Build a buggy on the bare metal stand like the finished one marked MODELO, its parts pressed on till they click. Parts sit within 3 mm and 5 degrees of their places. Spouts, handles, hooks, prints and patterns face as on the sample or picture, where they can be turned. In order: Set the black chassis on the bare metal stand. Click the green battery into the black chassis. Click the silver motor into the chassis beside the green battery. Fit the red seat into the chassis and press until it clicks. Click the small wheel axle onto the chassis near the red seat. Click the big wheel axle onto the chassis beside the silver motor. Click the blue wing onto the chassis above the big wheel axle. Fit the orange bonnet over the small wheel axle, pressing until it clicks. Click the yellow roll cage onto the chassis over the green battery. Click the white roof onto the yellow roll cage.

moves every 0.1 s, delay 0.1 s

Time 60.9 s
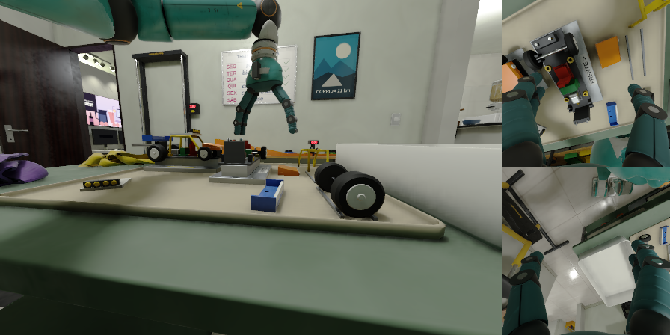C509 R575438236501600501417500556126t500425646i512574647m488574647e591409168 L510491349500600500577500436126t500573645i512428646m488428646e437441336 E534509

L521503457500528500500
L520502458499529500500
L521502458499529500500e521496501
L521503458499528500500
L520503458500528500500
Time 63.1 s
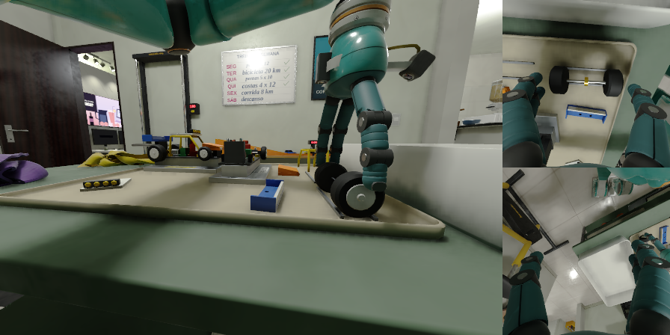C509 R575438236500600501418500557126t500425646i512574647m488574647e591409168 L530507304500600500484500401122t500570646i512431647m488431647e464446338 E534509

L500505500t500492502i500506502m500507502
Lt500482503i500514503m500514503
Lt500498500i500502500m500502500
Lt500506498i500496498m500496498
Lt500501499i500498499m500499499
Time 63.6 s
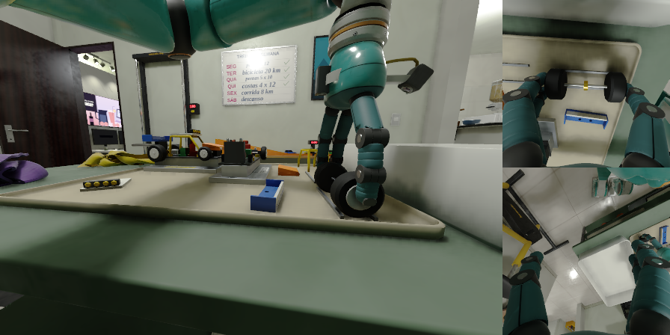C509 R575438236500600501417500557126t500425646i512574647m488574647e591409169 L530509304500600500484500401109t500563647i512437648m488437648e464447338 E534509

Lt500484502i500511502m500511502
Lt500469501i500523502m500524502
Lt500466500i500526502m500527502
L500499500t500468499i500525501m500527501
L500491501t500468499i500525501
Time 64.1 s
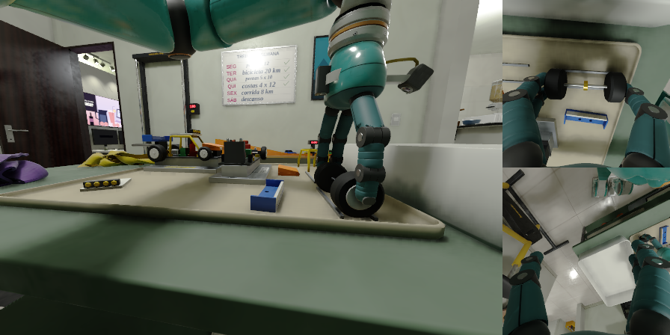C509 R575438236500600501418500557126t500425646i512574647m488574647e591409169 L530509304500600500484500401105t500560647i512438648m488438648e464447338 E534509

L498481502500498500500
L493471506500492500500e488482496
L487465511500484500500
L480469517500476500500
L476479520500471500500
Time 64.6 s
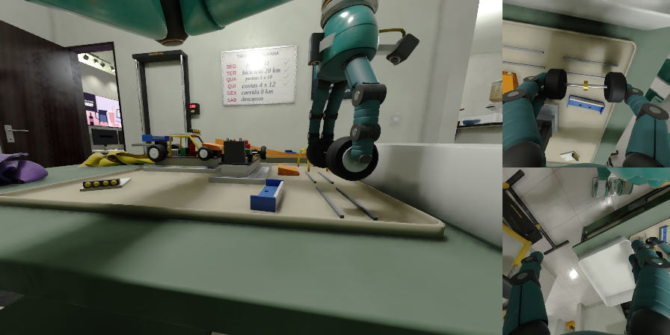C509 R575438236500600501418500557126t500425646i512574647m488574647e591409169 L526496308500600500501500400105t500560647i512439648m488438647e455439336 E534509

L474484522500469500500
L473485523500468500500
L473485523500468500500
L474484523500469500500e469494493
L473484523500469500500e470493491
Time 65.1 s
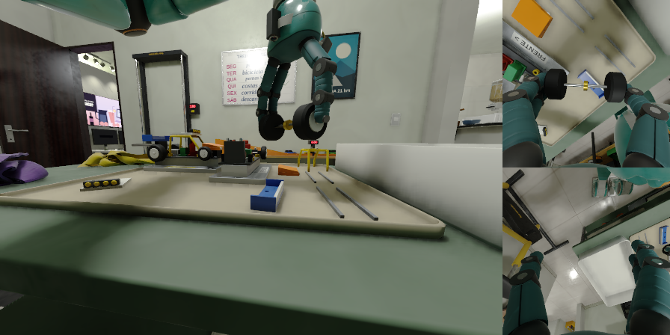C509 R575438236500600501417500556126t500425646i512574647m488574647e591409168 L511486322500600500561500421105t500560647i512438648m488438647e437437334 E534509

L473485522501469500500
L473484523501468501500
L475487522500469501500
L476501521500471500500
L479517518500475500500
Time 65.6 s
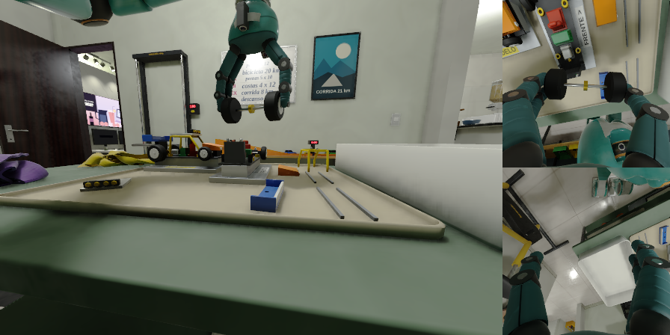C509 R575438236500600501418500557126t500425646i512574647m488574647e591409168 L498480333500600500593500463105t500560647i512438648m488438647e423437330 E534509

L487529511500485501500
L495534504500495501500
L499528501501499500500
L500519500
L500509499
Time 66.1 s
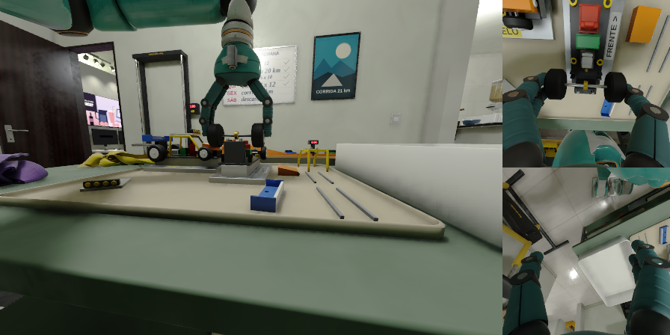C509 R575438236500600501417500557126t500425646i512574647m488574647e591409168 L493494337500600500598500482105t500560647i512438648m488438647e419442330 E534509

hold
hold
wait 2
L500504500
L500509500
L500513500e500500500
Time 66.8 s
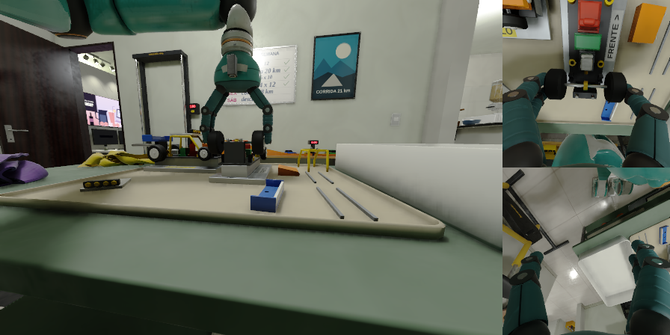C509 R575438236500600501418500557126t500425646i512574647m488574647e591409169 L493497337500600501598500482105t500560647i512438648m488438647e419443330 E534509

L500513500
L500511500
L500509500
L500509500
L500509500
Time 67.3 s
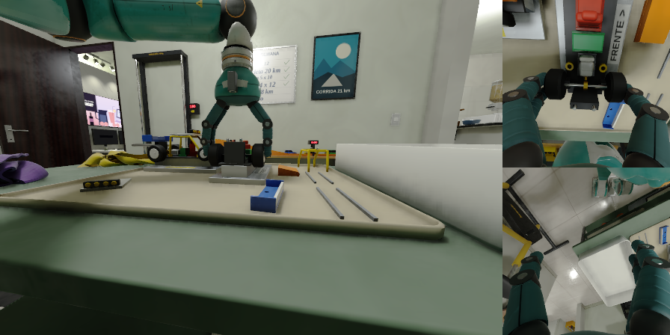C509 R575438236500600501418500557126t500425646i512574647m488574647e591409168 L493503337500600501598500482105t500560647i512438648m488438647e419444330 E534509

L500510500
L500513500
L500515500
L499517500
hold
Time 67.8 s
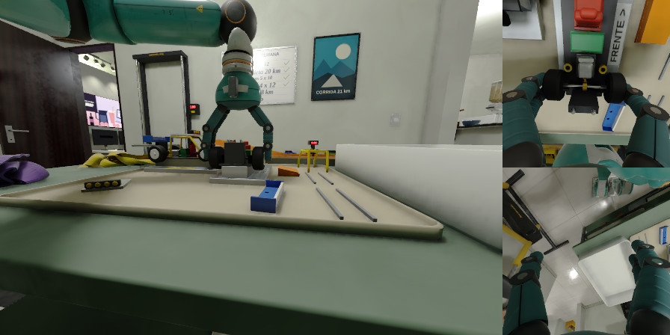C509 R575438236500600501417500557126t500425646i512574647m488574647e591409169 L494504337501600502598500482105t500559646i512437647m488437646e419444331 E534509

hold
L499512501
L499508500t500477501i500520503m500520503
L499505500t500492501i500507501m500507501
L499502500t500501500i500499500m500499500
Lt500502500i500498500m500498500
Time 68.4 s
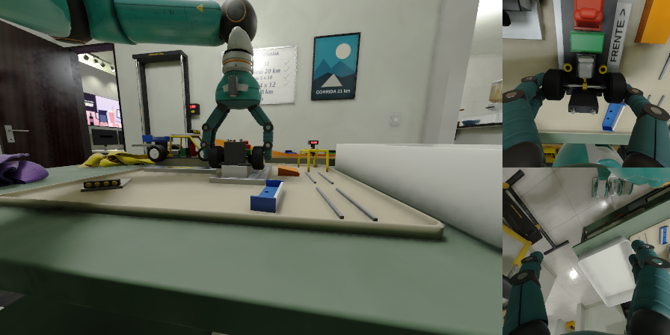C509 R575438236500600501418500557126t500425646i512574647m488574647e591409169 L493504337500600501598500482106t500560646i512437647m488437646e419444331 E534509

Lt500503500i500497500m500497500
Lt500503500i500496500m500496500
Lt500509500i500494500m500495500
Li500497500
hold
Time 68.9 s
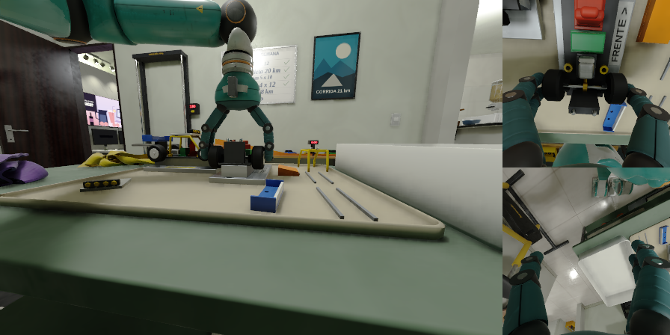C509 R575438236500600501417500557126t500425646i512574647m488574647e591409168 L493504337500600500598500482123t500569646i512429646m488430646e419444331 E534509

hold
L500498500t500502499i500498500m500499500
L500490500
L501480500500499500500t500496500i500505500m500506501
L503471495500492500500t500489500i500512500
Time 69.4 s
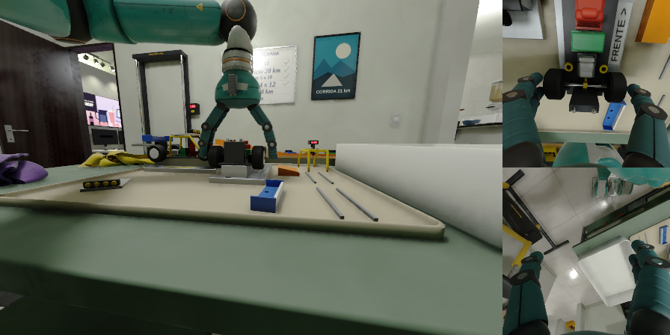C509 R575438236501600501417500557126t500425646i512574647m488574647e591409168 L493500337500600501598500482125t500572645i512429646m488429646e419443330 E534509

L505469488500483500500t500492500
L508484481500474500500t500497500i500505500m500505500e507489499
L510503477500468500500t500501500i500502500m500504500e509492501
L512513475500464500500t500499500m500504500e511496503
L511516475500464500500t500498500m500503500e513498504
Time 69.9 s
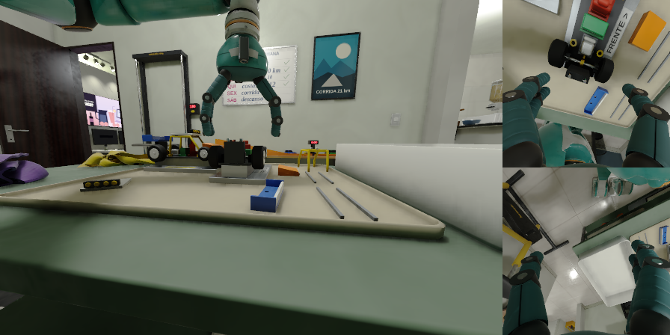C509 R575438236501600501417500557126t500425646i512574647m488574647e591409169 L497494328500600501597500524109t500564646i512440647m488438647e423439331 E534509

L511517475500463500500i500503500e514499505
L511516475500463499500t500489502i500509501m500509501e515497504
L511517475499464499500t500497500i500502500m500502500e518496503
L511516476499465500500t500500499i500497500m500499500
L510514479500468500500
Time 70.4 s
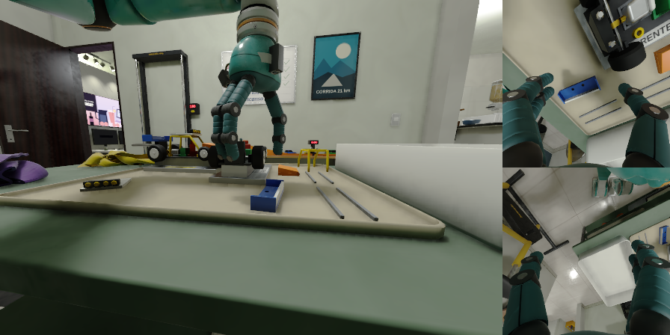C509 R575438236500600501418500557126t500425646i512574647m488574647e591409169 L504503313500600500555500583098t500558646i512444647m488443647e432437333 E534509

L508511483500474500500
L505509488500483500500t500501500i500499500
L502508493500490499500
L501505497
hold
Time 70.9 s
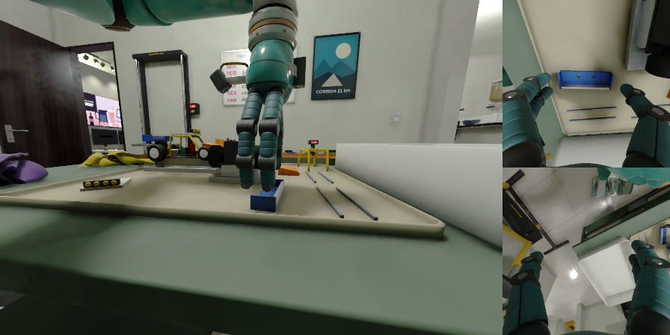C509 R575438236500600501418500557126t500425646i512574647m488574647e591409169 L506508307500600500529500596104t500561645i512440647m488440647e437437334 E534509

hold
hold
hold
L500506500
L500512501500499500500t500498500i500502500m500502500
L500513501t500494501i500504501m500503501
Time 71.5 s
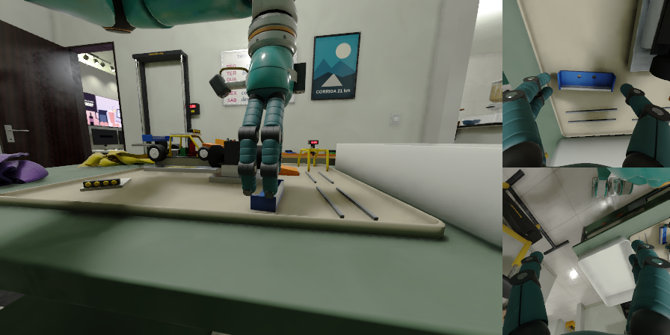C509 R575438236500600501417500557126t500425646i512574647m488574647e591409169 L506511307500600500528500596102t500560645i512441647m488441647e438438335 E534509

L500510501t500498500i500502500m500502500
Lt500494501i500504501m500503501
Lt500488501i500509501m500508501
L500500500t500502499i500499499m500499499
Lt500505499i500497499
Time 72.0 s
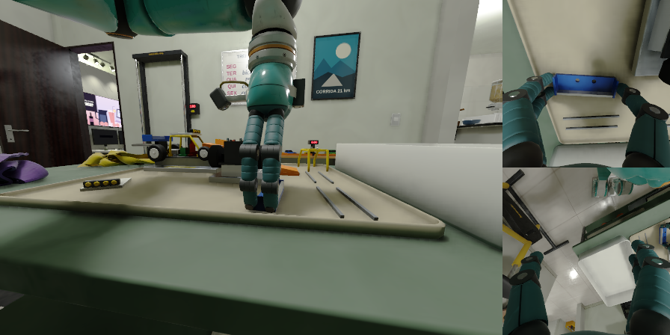C509 R575438236500600501417500557126t500425646i512574647m488574647e591409169 L506513308500600500528500596094t500555646i512445647m488444647e438439335 E534509

Lt500500499i500501499m500500499
Lt500483500i500513500m500512500
Lt500469498i500524500m500523500
Lt500501500i500501500m500501500
Lt500489500i500510501m500509501
Lt500476498i500520500m500519500
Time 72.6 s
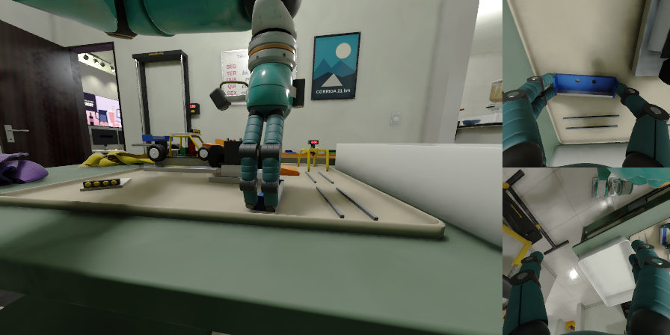C509 R575438236500600501417500557126t500425646i512574647m488574647e591409169 L506513308500600500528500596091t500554646i512447647m488446647e438439335 E534509

L500498500t500466496i500526499m500525499
L500490500
L500479501500502500500t500466495i500527498m500526498
L497467504500508501500e491486493
L495459508500515501500e487485491
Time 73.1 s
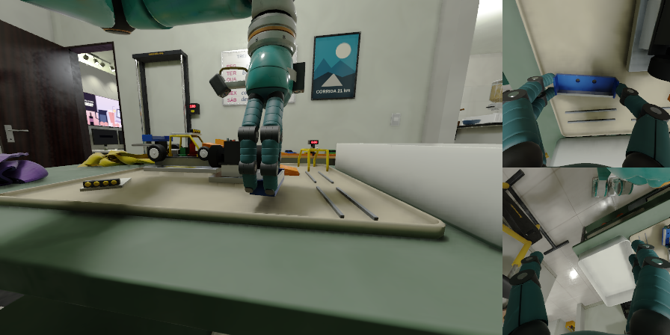C509 R575438236501600501417500556126t500425646i512574647m488574647e591409168 L505502309500600500536500593088t500552645i512448647m488447647e436436333 E534509

L492465514499525500500
L489476518499533500500
L487483521500537501500
L487485521500539501500
L487486521500539500500
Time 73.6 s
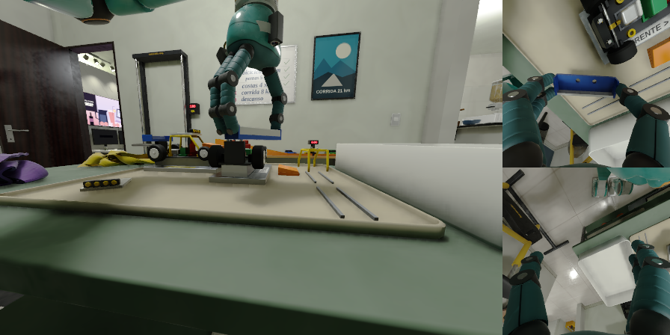C509 R575438236500600501418500557126t500425646i512574647m488574647e591409169 L500491318500600500581501559088t500552645i512448647m488447647e426436331 E534509

L487487521500539500500e485502495
L486487521500539500500
L487488520500538500500
L489496517500532501500
L492505514500525501500
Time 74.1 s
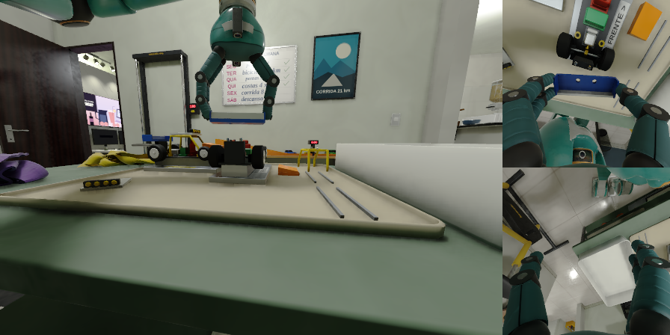C509 R575438236500600501417500557126t500425646i512574647m488574647e591409169 L493485329499600500600501491088t500552645i512448647m488447647e419438329 E534509

L495512508500515500500
L498514503
L500509500501501500500
hold
hold
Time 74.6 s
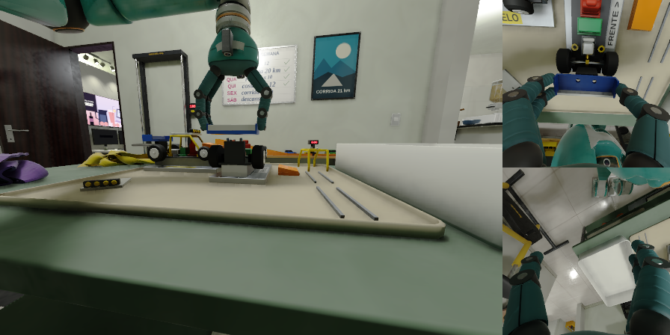C509 R575438236500600501417500557126t500425646i512574647m488574647e591409169 L492490331499600501598501482088t500552645i512448647m488447647e418440329 E534509

L500500500
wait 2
L500502499501500499500
L500503498502499498500
L500504499
L500504500
L500505500
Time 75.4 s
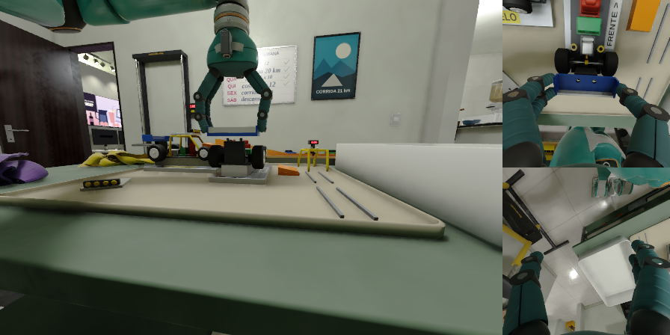C509 R575438236500600501418500557126t500425646i512574647m488574647e591409169 L492491331501600502598499483088t500552645i512448647m488447647e417441329 E534509

L500506500
L500507500
L500507500
L500511500
L499514501
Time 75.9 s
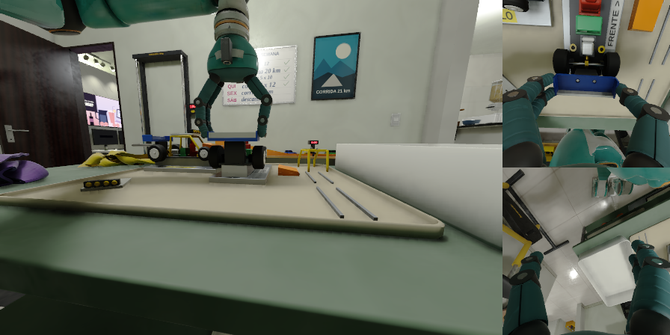C509 R575438236501600501417500557126t500425646i512574647m488574647e591409169 L492493331502600503598499483088t500552645i512447646m488447647e417442329 E534509

L499515501
L499517501
hold
hold
L499512501
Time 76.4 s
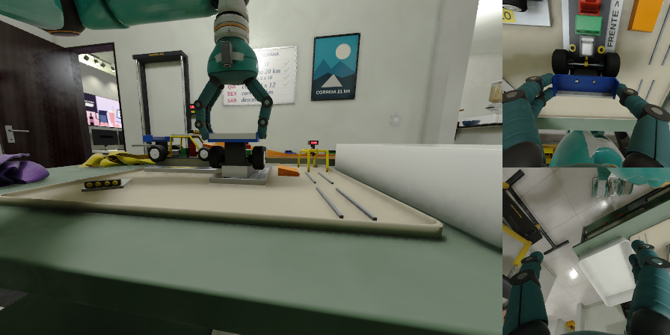C509 R575438236500600501417500557126t500425646i512574647m488574647e591409169 L492494331502600504599499483088t500551645i512447646m488447646e416442329 E534509

L499507500t500475498i500521500m500520500
L499504500t500491501i500507501m500507501e500497499
L499502501t500501500i500499500m500499500
Lt500502500i500498500m500498500
L500502500t500502500i500497500m500497500
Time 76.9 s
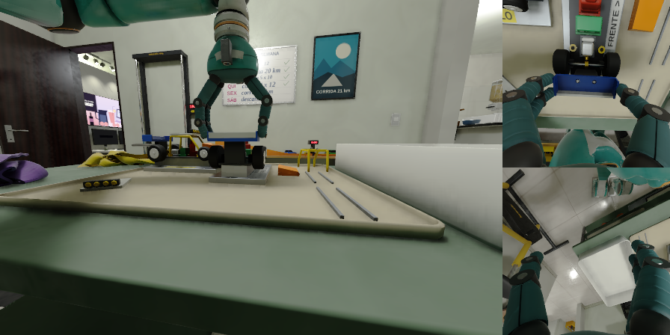C509 R575438236500600501417500557126t500425646i512574647m488574647e591409169 L492493331501600503598499483092t500554645i512445646m488445646e417441329 E534509

Lt500503500i500496500m500496500
Lt500510500i500492500m500492500
Lt500508500i500495500m500495500
Lt500505500
hold
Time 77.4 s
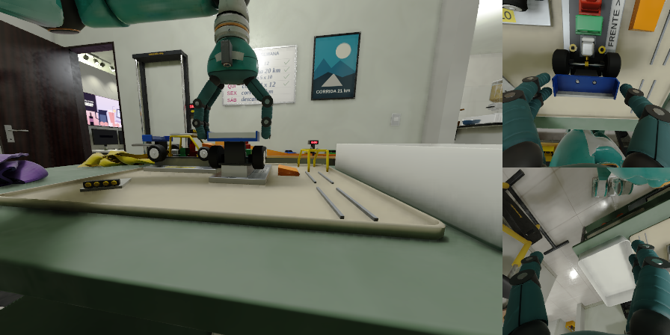C509 R575438236500600501418500557126t500425646i512574647m488574647e591409168 L492494331501600502598499483107t500562645i512439646m488439646e417441329 E534509

Lm500500501
hold
L500499500t500502501i500498501m500499501
L500491500500501500500m500499500
L502483502500504500500t500495501i500506501m500504500
L509483507498513500500t500487500i500512500m500511500
L517488513497523501500m500512500
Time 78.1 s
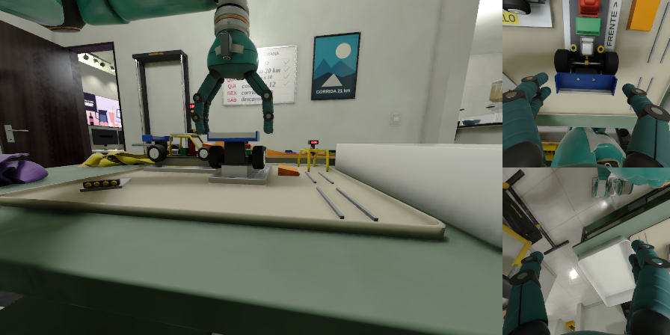C509 R575438236501600501417500557126t500425646i512574647m488574647e591409169 L493489331501600502597499478105t500562646i512440647m488440647e419440329 E534509

L522497516496529502500i500511500m500512500
L524505518496533502500t500496500i500510500m500511500
L524509518497534503500t500497500i500505500m500505500e531503511
L525509519497534503500t500495500i500504500m500505500e534502510
L525508518498534503500t500502500i500502500e535504509
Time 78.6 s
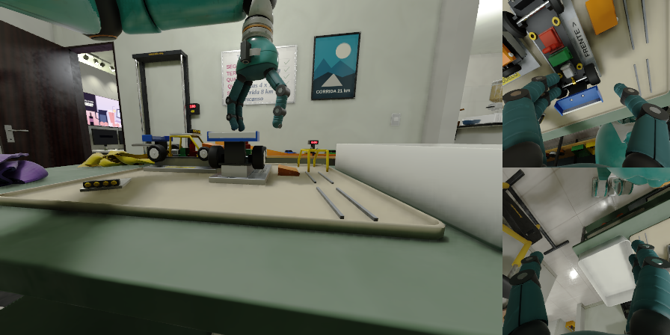C509 R575438236501600501418500557126t500425646i512574647m488574647e591409169 L505489340496600496570500428079t500550646i512454647m488455647e435441335 E534509

L525508518498535503500t500491500i500511499m500511499e535504507
L525508517499535504500t500497500i500502500m500501500e537506506
L525509517499534504500t500495500e536506504
L524511517499533504500
L522514516500531504500
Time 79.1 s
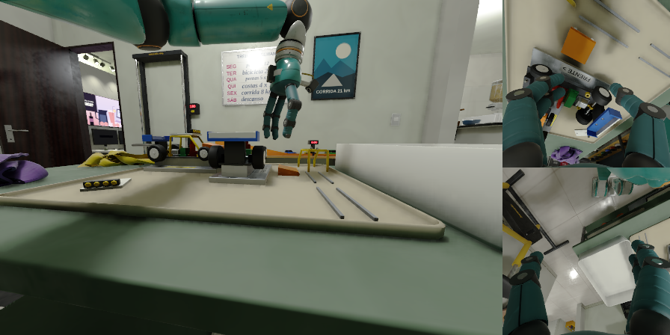C509 R575438236501600501418500557126t500425646i512574647m488574647e591409169 L518494350486599497513499401070t500545646i512458647m488458647e455444338 E534509

L516521512501524503500
L510528507501515501500
L504525503501507500500
L501518501
L500508500500501500500
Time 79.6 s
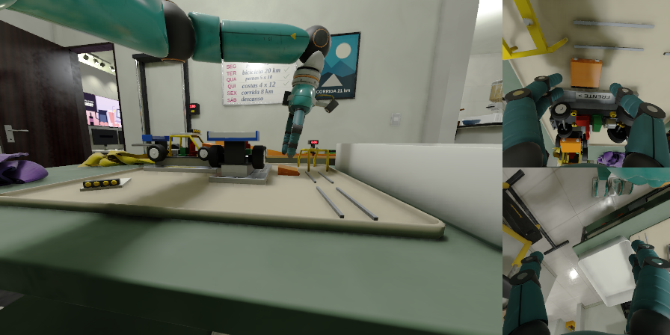C509 R575438236501600501418500557126t500425646i512574647m488574647e591409169 L524506354483598503482500402070t500544646i512457647m488457647e461450339 E534509

L500503500
hold
L500500500
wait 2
L501508500
L501515500t500496500i500504500m500504500
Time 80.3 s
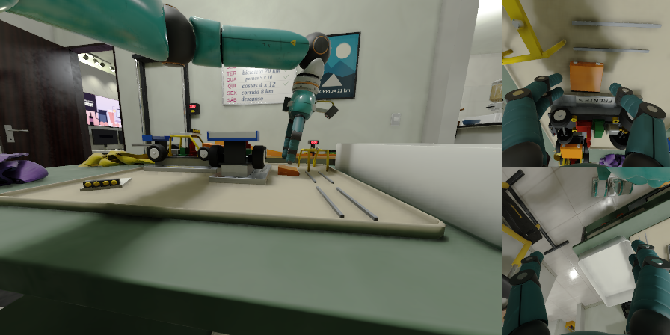C509 R575438236500600501417500557126t500425646i512574647m488574647e591409169 L524507354483598503482500402070t500544646i512457647m488457647e461451339 E534509

L501517500i500503500m500503500
L501512500t500486498i500511499m500511499
L500507500t500497500i500503500m500503500
Lt500486498i500511499m500511499
Lt500505500i500497500m500497500
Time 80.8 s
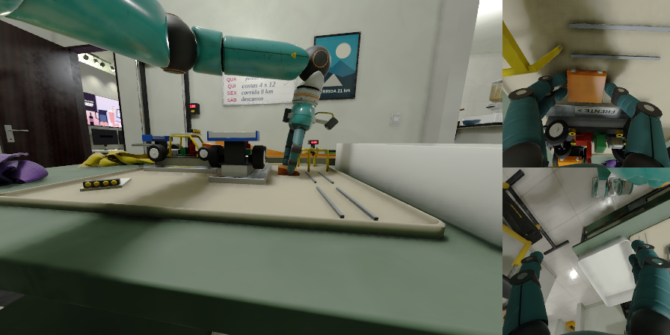C509 R575438236500600501417500557126t500425646i512574647m488574647e591409169 L525513354483598503482500402054t500535645i512464647m488464646e461453340 E534509

Lt500506500
Lt500507500i500495500m500495500
Lt500497500i500504500m500504500
Lt500495500i500505500m500505500
hold
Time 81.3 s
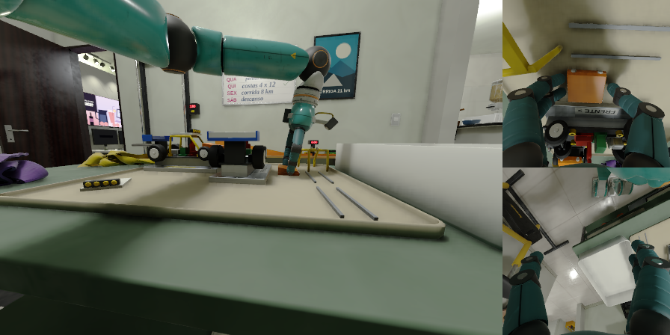C509 R575438236500600501417500557126t500425646i512574647m488574647e591409169 L525513354483598503482500402056t500537645i512464647m488464646e461453340 E534509

Lt500495500i500505500m500505500
Lm500503500
Lt500483497i500512498m500512498
Lt500472492i500520495m500520495
Lt500469490i500524494m500524494
L500499500t500469489i500526493m500526493
L500491500
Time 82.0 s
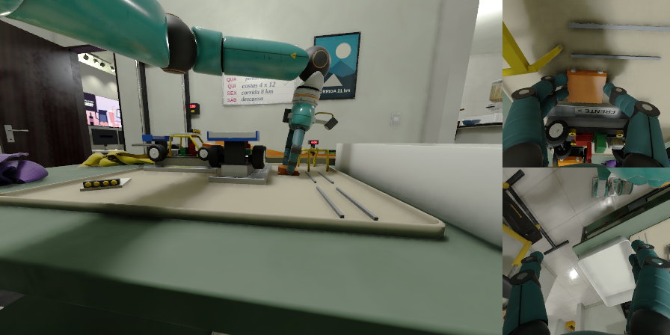C509 R575438236500600501417500557126t500425646i512574647m488574647e591409169 L525513354483598503482500402050t500534645i512467647m488467646e461453340 E534509

L500481500
L499466501500498500500
L497456502500494500500
L492459507500485501500e501480495
L486472512500474502500e499481495
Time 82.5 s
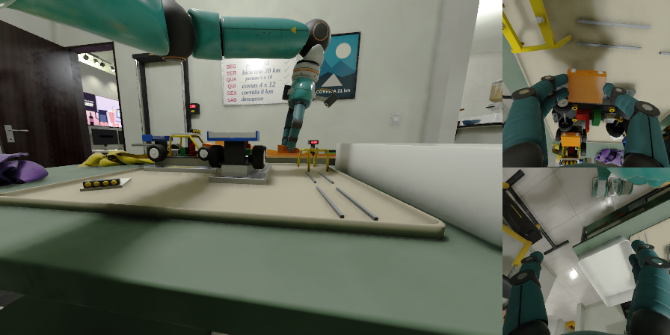C509 R575438236500600501417500557126t500425646i512574647m488574647e591409169 L523496356482598501492500400050t500533645i512467647m488467646e461446338 E534509

L482486516500467502500e495485496
L480496517500465502500e492494499
L480501517500464503500e492500500
L480502517500464503500
L479501517500463503500
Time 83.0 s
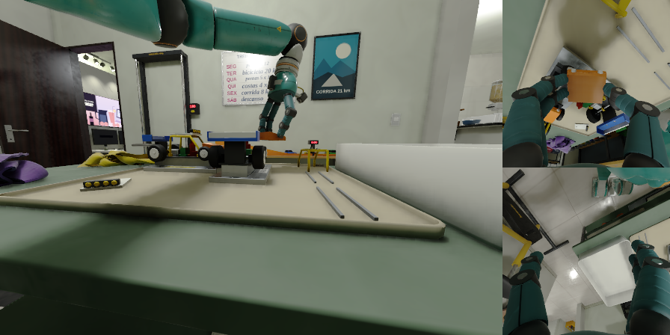C509 R575438236500600501418500557126t500425646i512574647m488574647e591409169 L513493364481597488554500416050t500533645i512467647m488467646e458443337 E534509

L479501517499464502500
L480502517499465502500
L480501517499465502500
L482501514499469501500
L485502511499475501500
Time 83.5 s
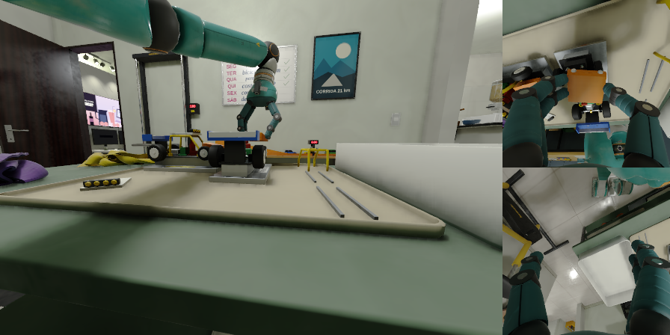C509 R575438236500600501417500557126t500425646i512574647m488574647e591409169 L502493373490596476594501466050t500533645i512467647m488467646e452445338 E534509

L491505507500484500500
L496508503500492500500
L499506501
hold
hold
